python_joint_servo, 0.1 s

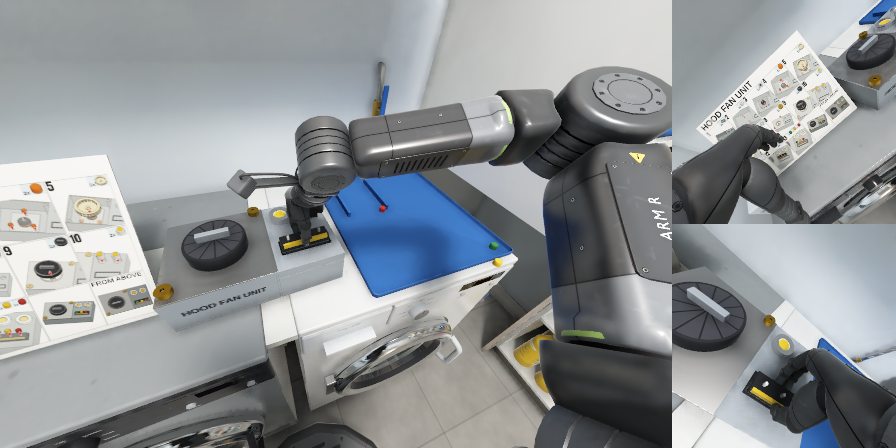R joints 129 35 -108 116 82 -72 80, 471 -90 118, -10 -1 -100, 99 5 -10, 25, tips 15 26 124, 24 66 125, 6 66 125, -10 43 56, -22 42 50. L joints 125 100 -76 124 97 -92 20, 331 422 204, 0 0 -100, -100 9 0, 96, tips 15 12 123, 21 -106 124, 4 -106 125, -13 -107 122, -28 -104 102. Torso joints 204. Base. Head -20 35. Camera 141 -28 446, 69 -28 -67, -34 -94 5
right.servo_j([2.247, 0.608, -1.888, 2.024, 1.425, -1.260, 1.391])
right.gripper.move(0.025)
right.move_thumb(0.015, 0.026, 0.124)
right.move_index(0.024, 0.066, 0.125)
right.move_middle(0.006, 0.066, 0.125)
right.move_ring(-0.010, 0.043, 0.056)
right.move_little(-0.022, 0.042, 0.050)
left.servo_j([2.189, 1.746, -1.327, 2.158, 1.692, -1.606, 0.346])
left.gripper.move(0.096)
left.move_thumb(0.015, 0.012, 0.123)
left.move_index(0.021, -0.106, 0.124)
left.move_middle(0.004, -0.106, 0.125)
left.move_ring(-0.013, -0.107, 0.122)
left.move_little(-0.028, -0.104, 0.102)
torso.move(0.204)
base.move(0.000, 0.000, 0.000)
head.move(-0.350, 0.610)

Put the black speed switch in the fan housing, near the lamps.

right.servo_j([2.236, 0.627, -1.885, 2.026, 1.425, -1.241, 1.392])
right.gripper.move(0.010)
right.move_thumb(0.016, 0.043, 0.120)
right.move_index(0.023, 0.057, 0.123)
right.move_middle(0.006, 0.058, 0.122)
right.move_little(-0.021, 0.041, 0.051)
